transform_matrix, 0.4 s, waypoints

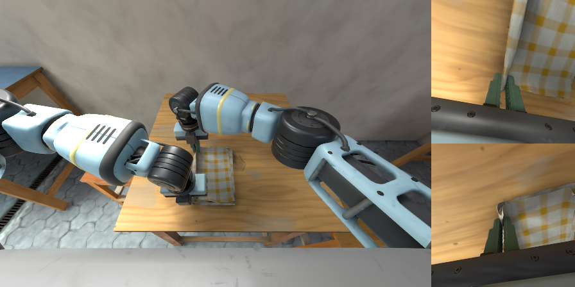R 547 76 782, -7 -5 -100, 1 -100 5, 5. L 363 73 783, 8 -7 -100, 1 -100 7, 10. Base. Head 0 52. Camera 209 0 1243, 62 0 -78, 0 -100 0
right matrix: 0.997 0.006 -0.074 0.547 0.002 -0.999 -0.054 0.076 -0.074 0.053 -0.996 0.782; gripper: 0.005
left matrix: 0.997 0.007 0.075 0.363 0.012 -0.998 -0.065 0.073 0.075 0.066 -0.995 0.783; gripper: 0.010
base: 0.000 0.000 0.000
head: -0.001 0.902

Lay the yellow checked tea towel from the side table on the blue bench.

right matrix: 0.997 0.006 -0.075 0.548 0.006 -1.000 -0.002 0.070 -0.075 0.002 -0.997 0.813; gripper: 0.006
left matrix: 0.997 0.008 0.077 0.362 0.009 -1.000 -0.016 0.067 0.077 0.017 -0.997 0.815; gripper: 0.006
head: -0.003 0.900
